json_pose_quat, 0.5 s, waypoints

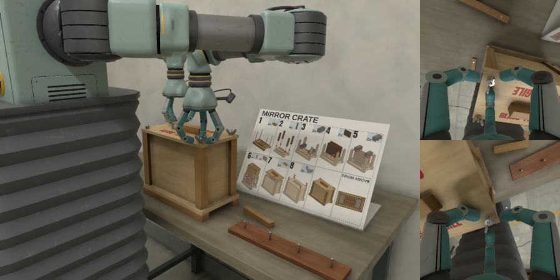R 360 -138 1028, 0 0 -100, -80 -60 0, 37, tips 0 -27 133, 23 13 133, -23 13 132. L 490 112 1027, 0 0 -100, 68 -73 0, 36, tips 0 26 133, 23 -14 133, -22 -13 132. Base. Camera -227 -738 1261, 70 67 -26, 69 -72 -1
{"right": {"position": [0.360, -0.138, 1.028], "rotation": [0.001, 0.894, -0.447, -0.001], "gripper": 0.037, "thumb": [0.000, -0.027, 0.133], "index": [0.023, 0.013, 0.133], "middle": [-0.023, 0.013, 0.132]}, "left": {"position": [0.490, 0.112, 1.027], "rotation": [0.001, -0.931, -0.365, 0.002], "gripper": 0.036, "thumb": [0.000, 0.026, 0.133], "index": [0.023, -0.014, 0.133], "middle": [-0.022, -0.013, 0.132]}, "base": [0.000, 0.000, 0.000]}

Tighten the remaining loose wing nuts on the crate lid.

{"right": {"position": [0.362, -0.138, 1.027], "rotation": [0.001, 0.991, 0.137, -0.001], "thumb": [0.000, -0.027, 0.132], "index": [0.023, 0.014, 0.133], "middle": [-0.023, 0.013, 0.133]}, "left": {"position": [0.489, 0.110, 1.028], "rotation": [0.002, -0.559, -0.829, -0.001], "gripper": 0.037, "thumb": [0.000, 0.027, 0.133], "index": [0.023, -0.014, 0.132], "middle": [-0.023, -0.012, 0.133]}}
